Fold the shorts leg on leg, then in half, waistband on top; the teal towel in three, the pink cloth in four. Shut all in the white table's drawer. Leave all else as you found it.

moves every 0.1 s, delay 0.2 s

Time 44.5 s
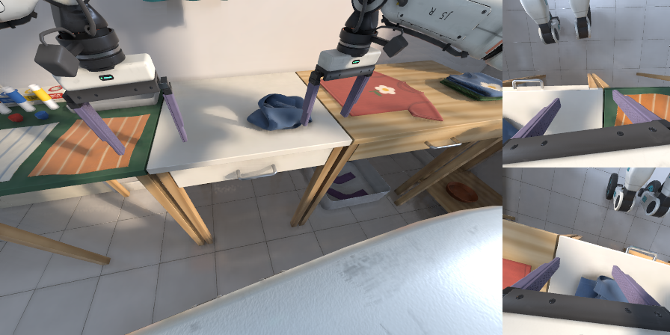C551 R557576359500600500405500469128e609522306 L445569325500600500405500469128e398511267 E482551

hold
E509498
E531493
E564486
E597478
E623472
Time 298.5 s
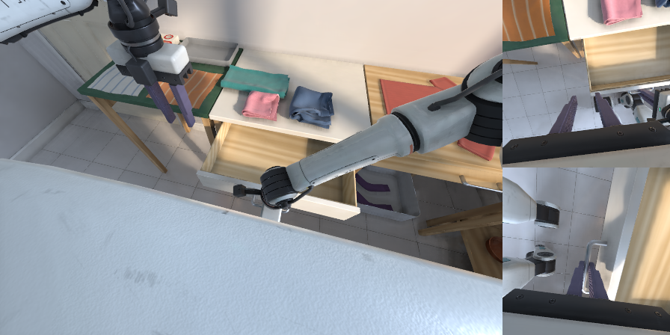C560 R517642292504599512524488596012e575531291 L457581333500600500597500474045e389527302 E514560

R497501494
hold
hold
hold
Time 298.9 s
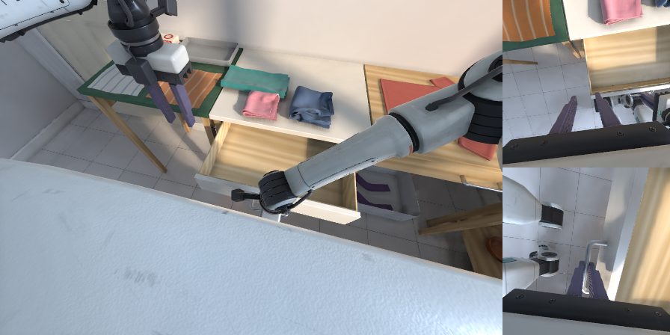C560 R516642289503599510524489596012e574531291 L457581333500600500597500474045e389526302 E514560

R498501497
R497501494499501501500
R497501493
R497501493498501502500
R497501493
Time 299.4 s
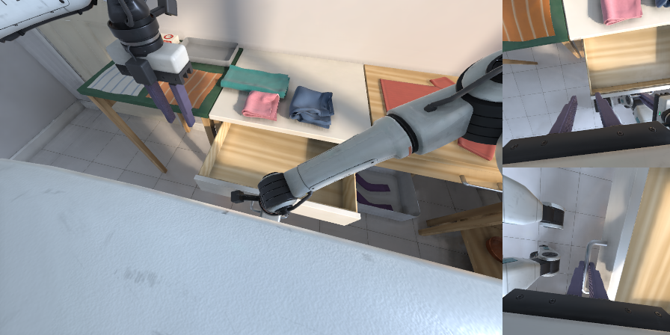C560 R516642288503599510524490596012e574531292 L457581333500600500597500474045e389526302 E514560

R497501493
hold
R498501498
hold
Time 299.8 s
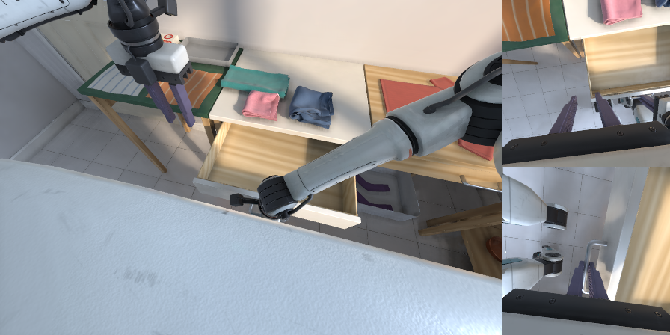C560 R515642285503600508524491597012e574531292 L457581333500600500597500474045e389526302 E514560

hold
R498501497499501501500
R497501495
R497501493499501501500
R497501493499501501500
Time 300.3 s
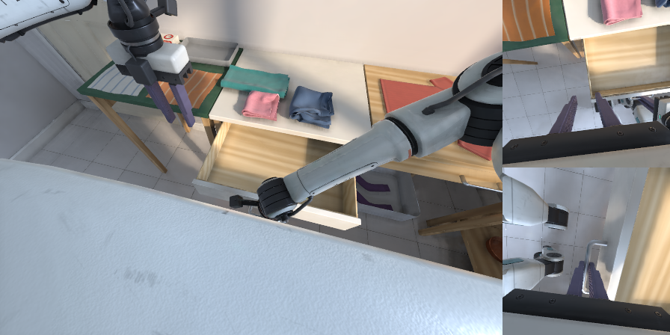C560 R515642284502600508524492597012e574532292 L457581333500600500597500474045e389526302 E514560

R497501493498501501500
R497501493
hold
hold
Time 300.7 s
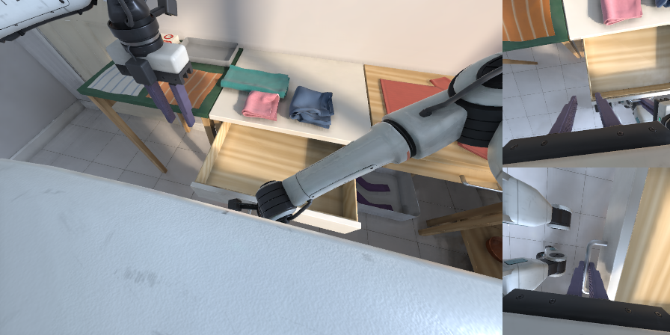C560 R514642281502600507524493597012e573532292 L457581333500600500597500474045e389526302 E514560

hold
R498501497499501501500
R497501494
R497501493499501501500
R497501493499501501500
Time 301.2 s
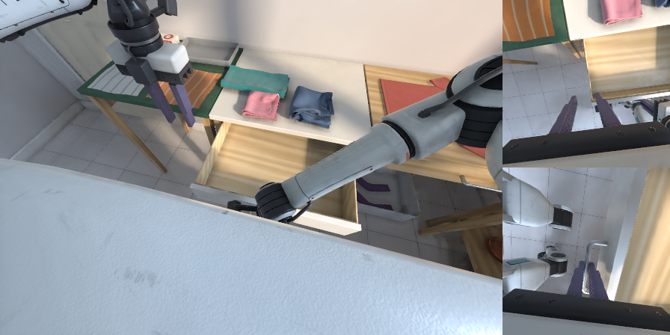C560 R514642280502600506524494597012e573533292 L457581333500600500597500474045e389526302 E514560

R497501493498501501500
R497501493
R497501495
hold
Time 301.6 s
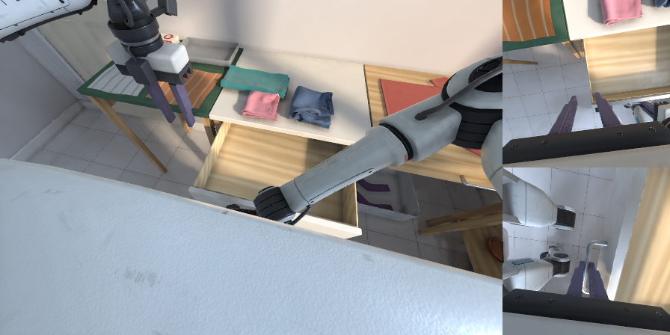C560 R513642277502600505524495597012e572533292 L457581333500600500597500474045e389526302 E514560

hold
hold
R498501497
R497501495499501501500
R497501493
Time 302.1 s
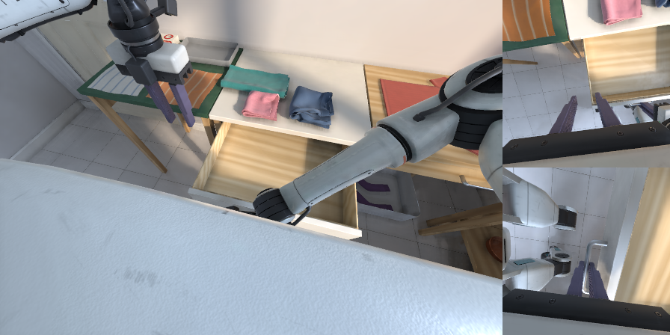C560 R513642276502600504524495597012e572534292 L457581333500600500597500474045e389526302 E514560

R497500493498501502500
R497501493
R497501494
R497501495
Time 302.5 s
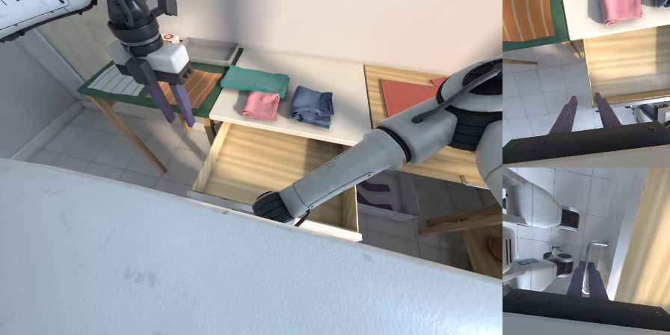C560 R513642273501600503524497597012e571534292 L457581333500600500597500474045e389526302 E514560

hold
hold
R498501499499501501510
R499501500499501501513
hold
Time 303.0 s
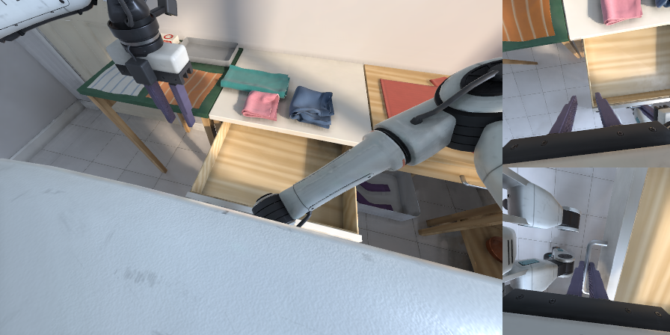C560 R512642272501600503524497597012e571535292 L457581333500600500597500474045e389526302 E514560

hold
hold
hold
hold
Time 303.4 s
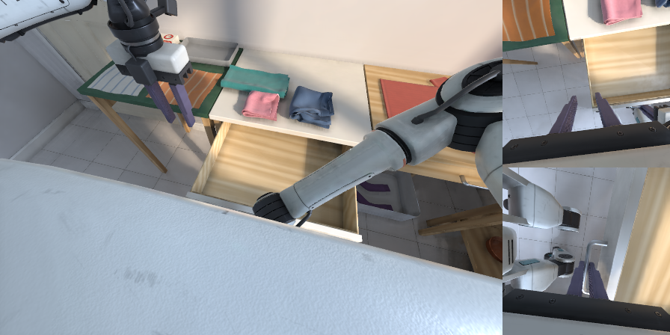C560 R512642273501600502524497597012e572535292 L457581333500600500597500474045e389526302 E514560

R500500501
hold
R500497501
R500486500
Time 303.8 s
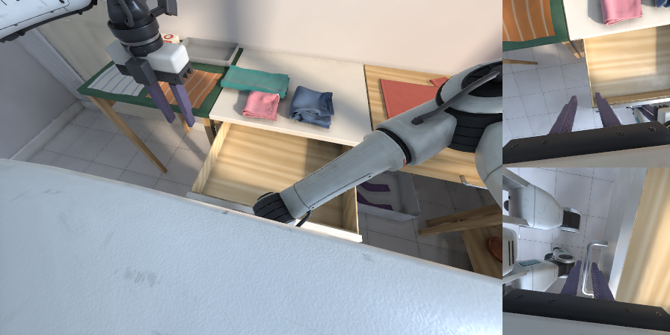C560 R512643272500600502525498597025e572535292 L457581333500600500597500474045e389526302 E514560

R500474500e502480499
R500469500e503475499 Le500503500
R500470500
R500472500
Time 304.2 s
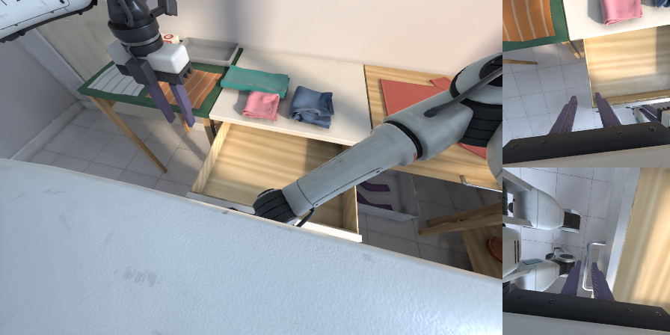C560 R512637273500600502525498597025e573531292 L457581333500600500597500474045e389526302 E514560

R500473500
R501475499
R501476500500499499503
R503478502500494498500
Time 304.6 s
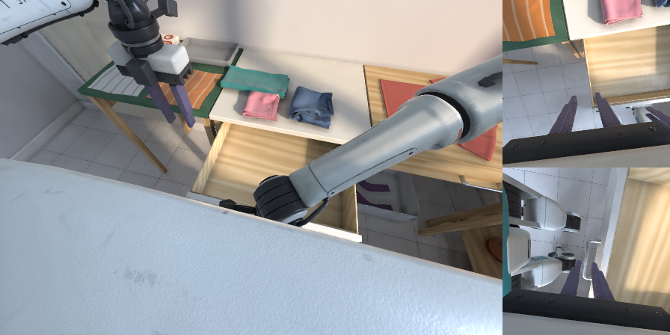C560 R512626272500600502525498597025e575522290 L457581333500600500597500474045e389527302 E514560

R506479504501489498506
R510480506501486498500
R514481508501486497500
R517481510501486497500
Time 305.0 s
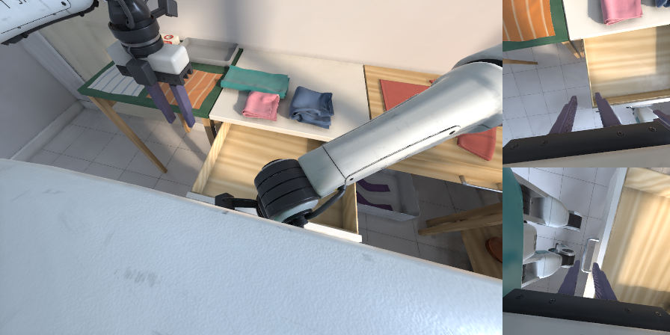C560 R513614273502600503517496599031e578515288 L457581333500600500597500474045e389527302 E514560

R520482512501486497505
R522484513501486497500e520485487
R522485512501486497500
R521485512502486497500
